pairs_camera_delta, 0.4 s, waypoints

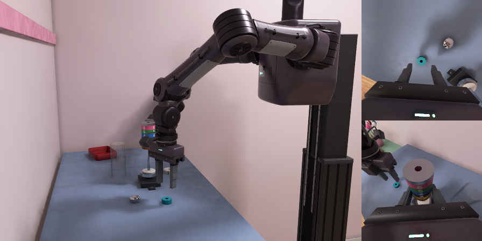R -113 79 1219, -42 69 -58, -86 -10 50, 47. L -45 189 1069, -1 98 19, -72 -13 68, 50. Base. Camera 452, 1 -98 -18

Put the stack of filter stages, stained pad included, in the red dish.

R: position x=-1 y=-66 z=-10 rotation rx=+0.0 ry=-0.1 rz=+0.0 grip=-10 | L: position x=+1 y=-4 z=+8 rotation rx=-1.1 ry=+33.6 rz=+7.4 grip=+16 | base forward=+0 left=+0 turn_left=+0.0
